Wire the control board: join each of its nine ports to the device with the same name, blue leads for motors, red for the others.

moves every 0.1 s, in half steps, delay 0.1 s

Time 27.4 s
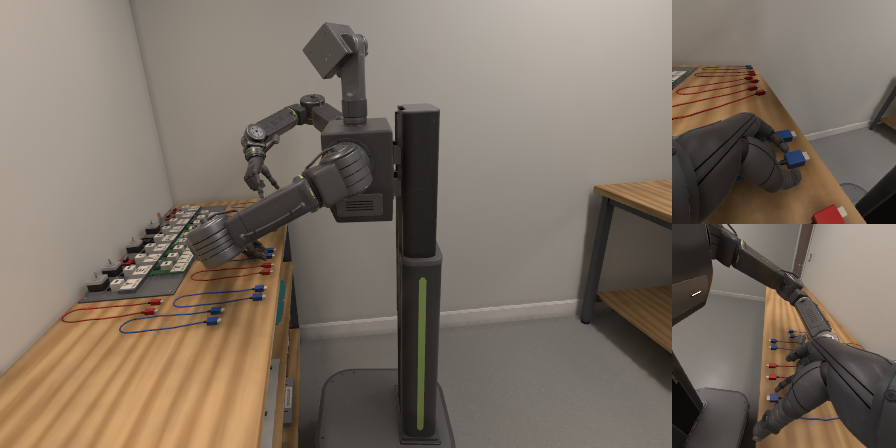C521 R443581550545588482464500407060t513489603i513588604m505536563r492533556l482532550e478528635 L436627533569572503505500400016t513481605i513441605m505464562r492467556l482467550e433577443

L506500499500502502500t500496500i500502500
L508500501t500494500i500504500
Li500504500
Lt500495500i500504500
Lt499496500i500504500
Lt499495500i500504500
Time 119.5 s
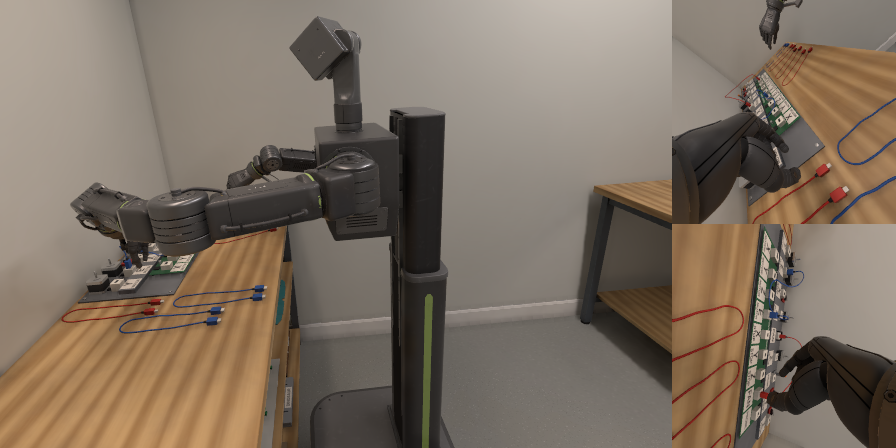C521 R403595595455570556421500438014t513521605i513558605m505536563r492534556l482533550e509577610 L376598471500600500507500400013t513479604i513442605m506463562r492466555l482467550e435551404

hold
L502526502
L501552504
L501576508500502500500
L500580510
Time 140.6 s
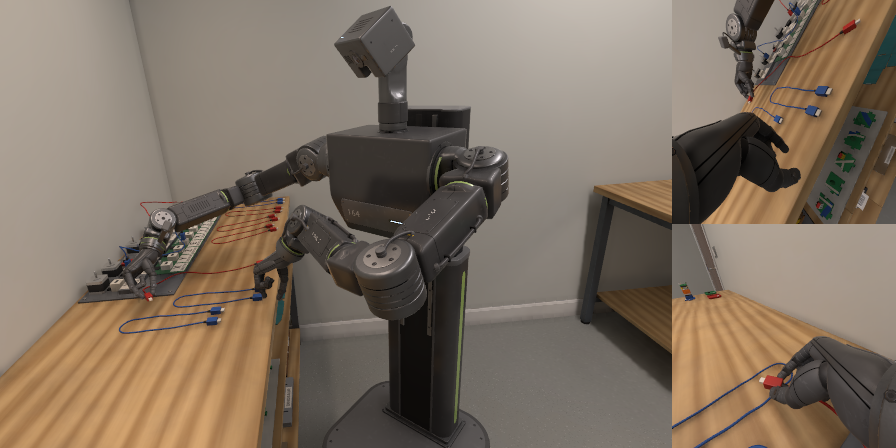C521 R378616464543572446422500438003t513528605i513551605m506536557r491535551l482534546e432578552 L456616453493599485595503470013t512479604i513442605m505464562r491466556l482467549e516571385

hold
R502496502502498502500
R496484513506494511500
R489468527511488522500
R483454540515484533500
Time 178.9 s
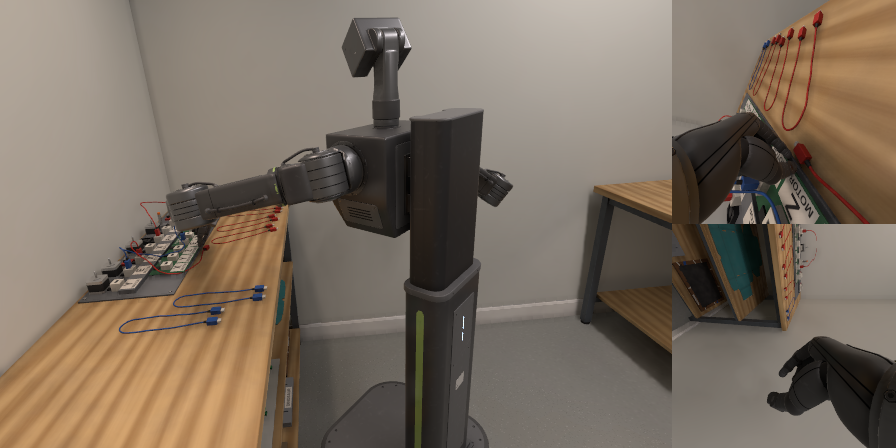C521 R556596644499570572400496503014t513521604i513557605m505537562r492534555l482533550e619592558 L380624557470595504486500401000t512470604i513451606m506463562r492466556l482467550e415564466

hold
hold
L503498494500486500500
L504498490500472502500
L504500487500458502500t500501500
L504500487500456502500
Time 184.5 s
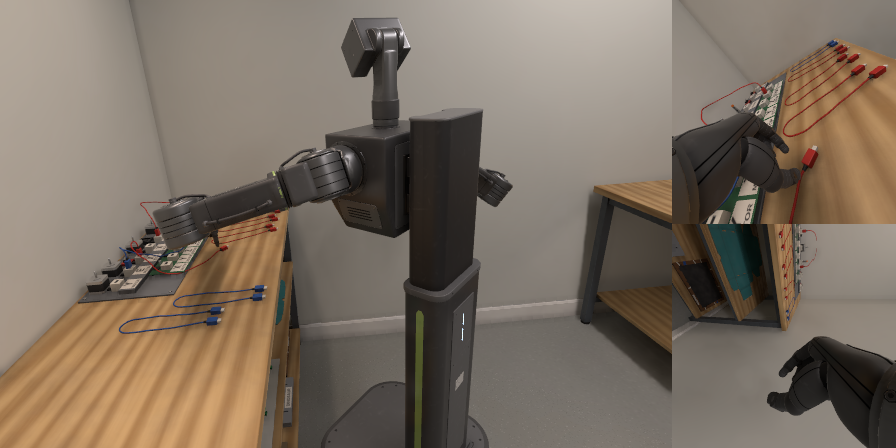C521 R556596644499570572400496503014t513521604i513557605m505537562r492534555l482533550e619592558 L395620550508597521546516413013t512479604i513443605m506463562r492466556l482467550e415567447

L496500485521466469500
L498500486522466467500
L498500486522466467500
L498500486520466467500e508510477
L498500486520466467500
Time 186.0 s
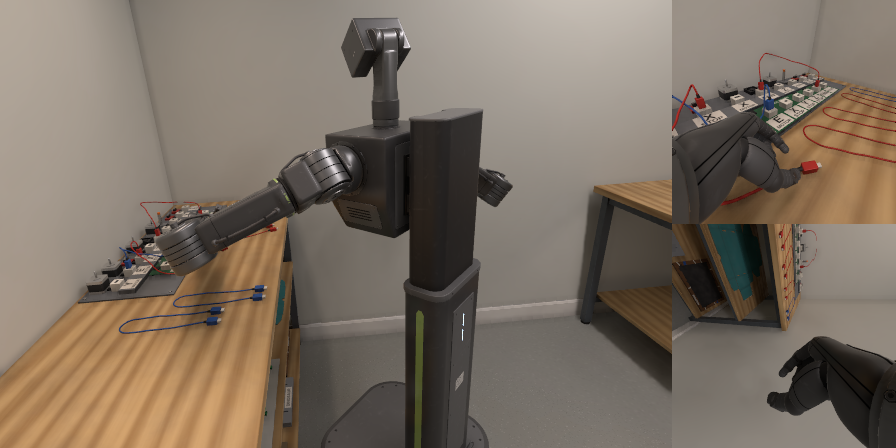C521 R556596644499570572400496503014t513521604i513557605m505537562r492534555l482533550e619592558 L394619545531572563590500456013t512479604i513443605m506463562r492466556l482467550e421575436

L504510511500506502500
L509522522500512502500
L513532531500514500500
L513536533500512500500
L513532529500508500500
L512526522
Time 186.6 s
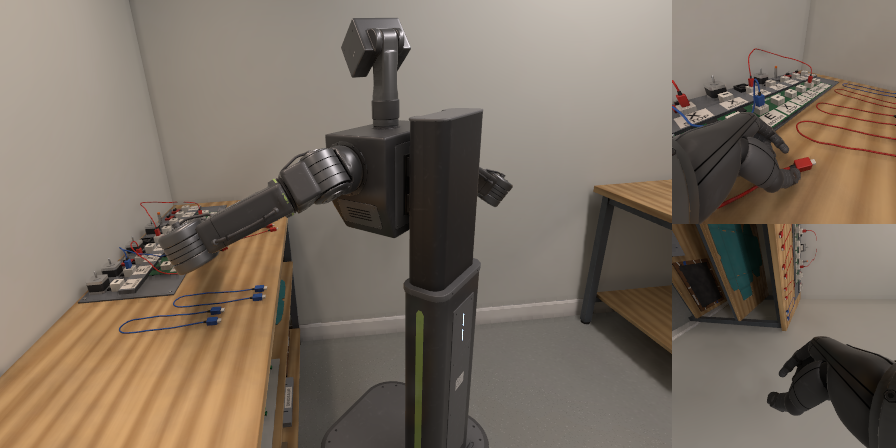C521 R556596644499570572400496503014t513521604i513557605m505537562r492534555l482533550e619592558 L396623549534572560587500451013t512479604i513443605m506463562r492466556l482467550e420577440

L512518514
L507510507
L504504503
hold
hold
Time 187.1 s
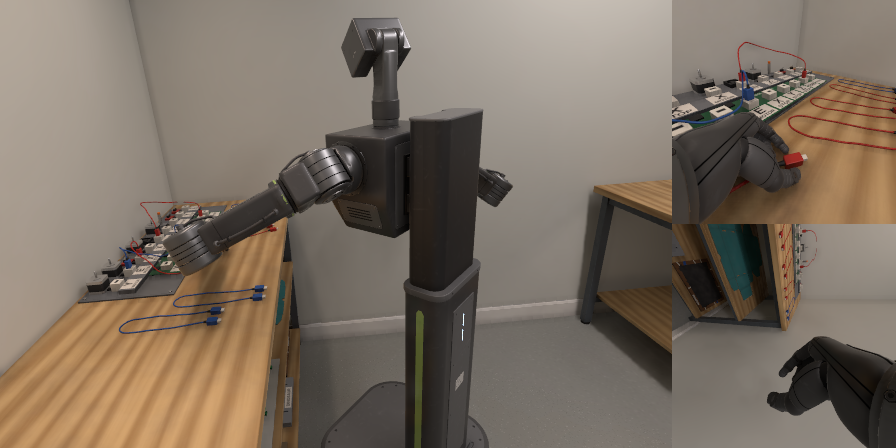C521 R556596644499570572400496503014t513521604i513557605m505537562r492534555l482533550e619592558 L398627552535572560586500449013t513479604i513443605m506463562r492466556l482467550e420579443

Lt500496500i500504500
L504500501
Li500504500
Lt499497500i500505500
Lt499497500
Li500505500
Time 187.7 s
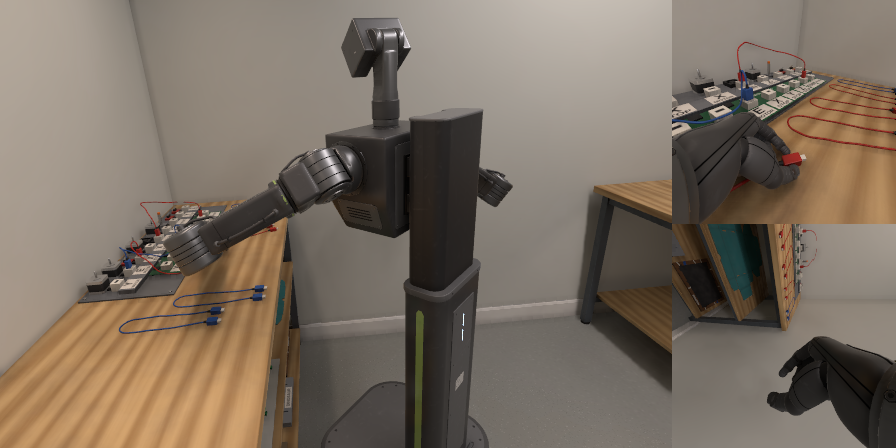C521 R556596644499570572400496503014t513521604i513557605m505537562r492534555l482533550e619592558 L398627553535572560586500449006t513474604i513448606m506463562r492466556l482467550e420580443

Lt499497500i500505500
L500498498t499500500i500501499
L500480498t500496499i501505498r500500499
L500462498t501491497i502509496m500500497r500500497l500500498
L500460498t501493498i501507498l501500498
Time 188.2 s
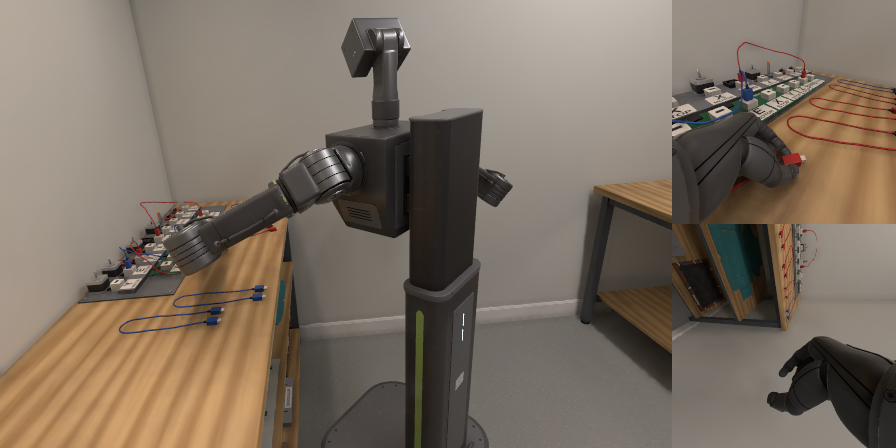C521 R556596644499570572400496503014t513521604i513557605m505537562r492534555l482533550e619592558 L398626553535572560586500449004t513474604i513450605m506463562r492466555l482467550e420580443

L503472496t500496499i500504499l501500498
Lm500500497r500500498l500500498
hold
Lr499499498
hold
L505498485498504502500
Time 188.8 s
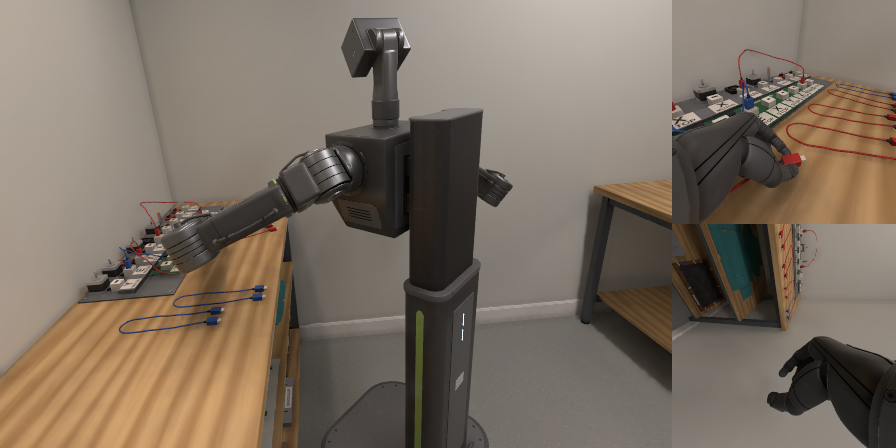C521 R556596644499570572400496503014t513521604i513557605m505537562r492534555l482533550e619592558 L398622553535572560586500449004t513473604i513450605m506463557r492466551l482467547e420578442

L515498460497514506500
L526496429494524511500
L536494405492532513500e505444424
L541492389491536515500t501495499i501505499l500499499e510434415
L542490381489538516500t501494498i501506498m500500499r500500499
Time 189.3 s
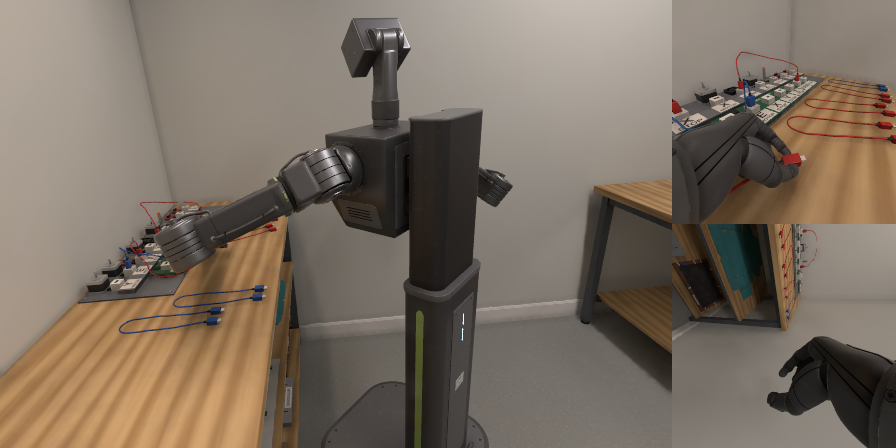C521 R556596644499570572400496503014t513521604i513557605m505537562r492534555l482533550e619592558 L402621542538576553579503439004t513473604i513450605m506463557r491465551l482467546e420570431

L541488377489540516500t501493498i501507498m500500498l501499498
L539482375489540516500t501492497i501508497m500500498r500499498
L538476372489542516500t501491497i501509497m500500498l500499498
L534474370489542514500m500500498r500499498
L532464371491540515500m500499498
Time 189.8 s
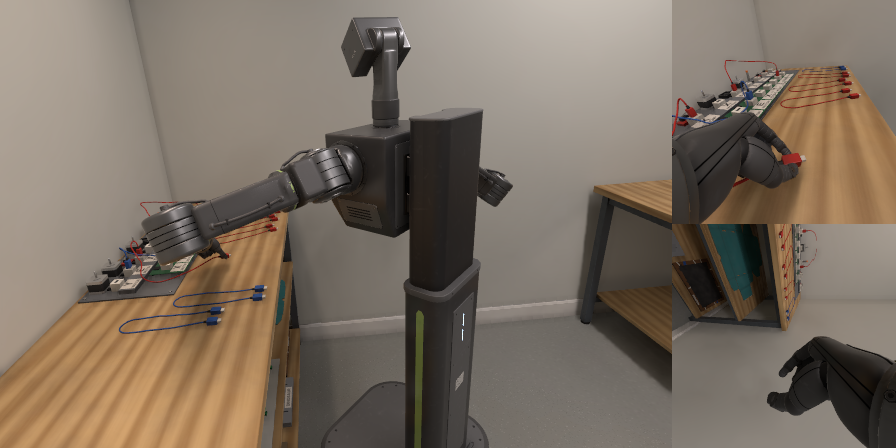C521 R556596644499570572400496503014t513521604i513557605m505537562r492534555l482533550e619591558 L409619517540584536560506420003t513473604i513451605m506463555r491464548l482465544e427559413

L529454377491538515500l500500499
L523436396491532515500
L516418430494522511500
L511410461496514510500
L505416483
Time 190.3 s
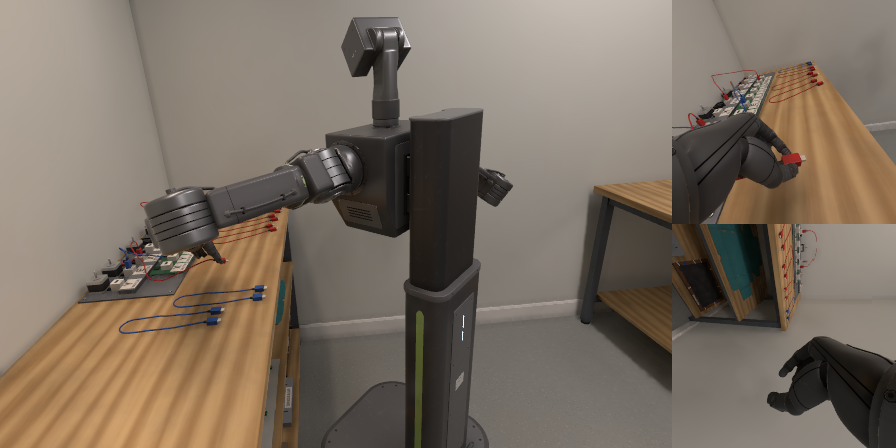C521 R556596644499570572400496503014t513521604i513557605m505537562r492534555l482533550e619591558 L413610497538589524542506409004t513473604i513451605m506462553r491464547l481465543e436549402

L503436492497504504500
L501462496
Lt501494499i501506498
Lt501497499i500503499m500501501r500500501l501500501
Lm500501502r500501502l501501502
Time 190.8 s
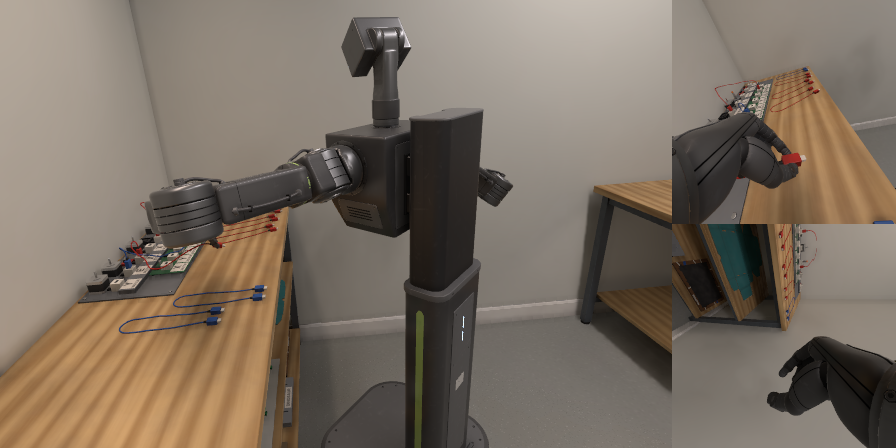C521 R556596644499570572400496503014t513521604i513557605m505537562r492534555l482533550e619591558 L414598495536591521539506408004t513473604i513451605m506462553r491464547l481465543e439546399

Lt501496499m500501503
Lr500501502l500501502
hold
L502498500
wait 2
L502500500
hold
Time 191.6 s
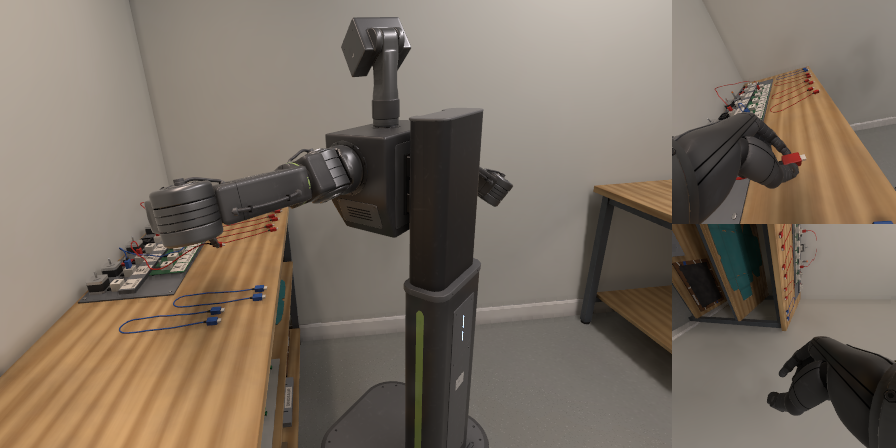C521 R556596644499570572400496503014t513521604i513557605m505537562r492534555l482533550e619591558 L414598495536591521539506408004t513473604i513450605m506463556r492465550l482466546e439546399

hold
L495468517500500502500
L490436537499500504500
L484404560499500508500
L479396578498502512500
L471406599496504522500
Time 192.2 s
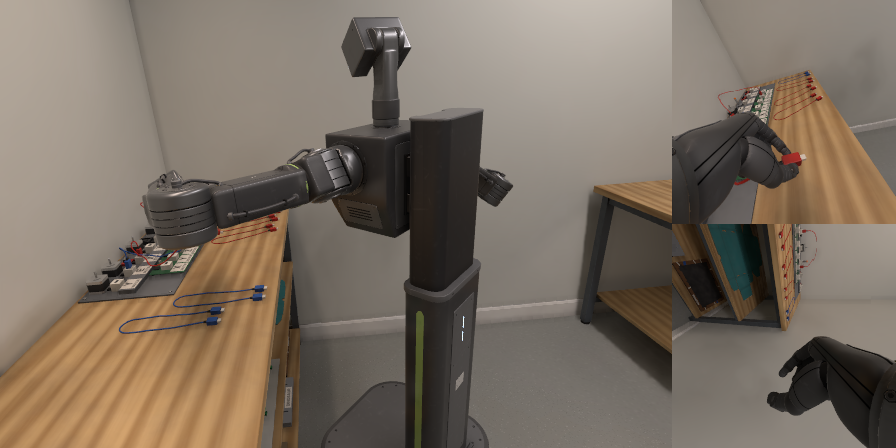C521 R556596644499570572400496503014t513521604i513557605m505537562r492534555l482533550e619591558 L412587502533592520538506408004t513473604i513450605m506463556r492465550l482466546e434548404

L464428616493506531500i501505499
L461452627491506539500t501495499i501506498e416528626
L458470633491508543500t501494499i501507498r500500499l501499499e425520635
L458480633490508545500t501492498i501508498m500499499r500499498e437510637
L456488631488510547500t501491497i501508497m500500498l500499498e448506639
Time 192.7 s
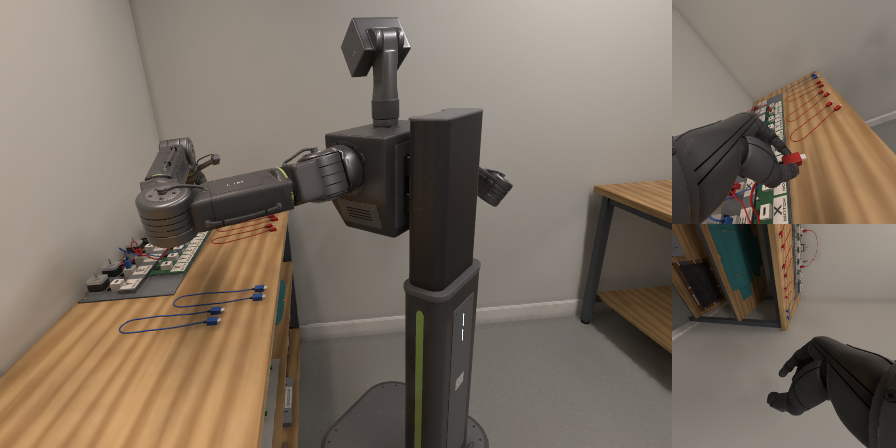C521 R556596644499570572400496503014t513521604i513557605m505537562r492534555l482533550e619591558 L403577527511598513532509406004t514473604i513450605m506463556r492465549l482466545e419554427

L455494624488508547500t501490497i502509497m500500498r500499498e460498633
L452500618488510547500m500500498
L450508607488510547500l500500499
L447512601488510547500r500500499
L442520590488510547500
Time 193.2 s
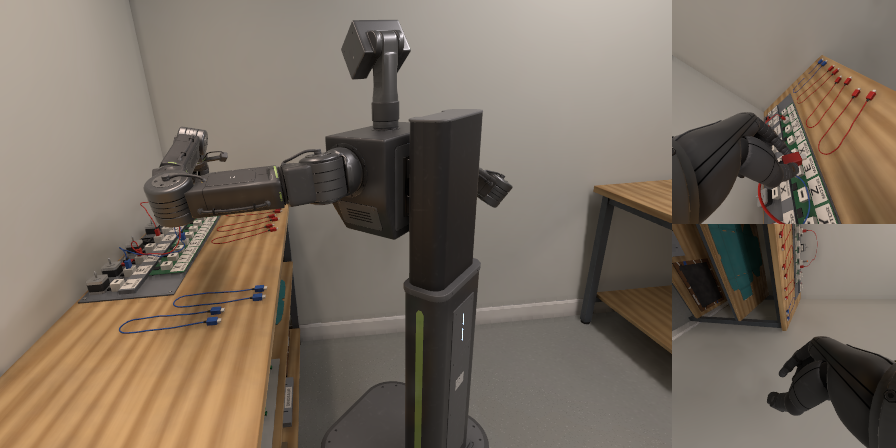C521 R556596644499570572400496503014t513521604i513557605m505537562r492534555l482533550e619592558 L393576548485599506523509403003t514472604i514451605m506463553r492464548l482465543e413554448

L441528584488512547500
L437534575488512547500
L436538570488512549500
L434542568488512549500
L434546566488512547500
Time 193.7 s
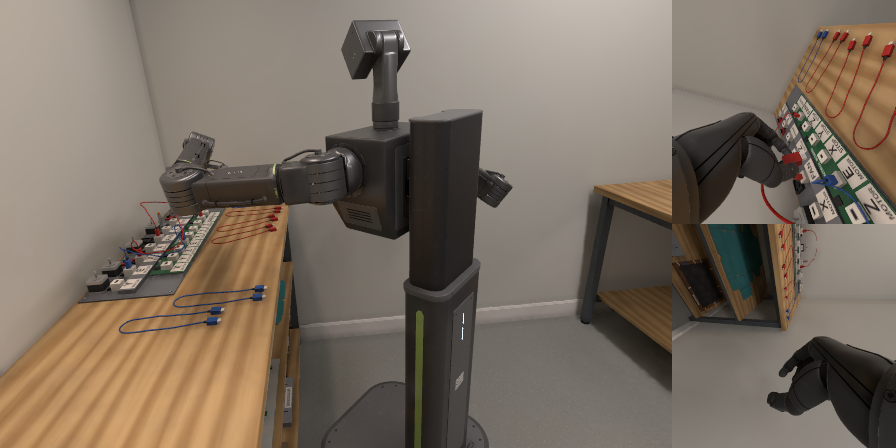C521 R556596644499570572400496503014t513521604i513557605m505537562r492534555l482533550e619592558 L380582564456590500514507401003t514472604i514451605m506463553r492464547l481465543e413554467

L433564562488512545500
L432584556489512541500e524530573
L440600545490510533500e528540565
L450608532494508525500e527542557
L466602519
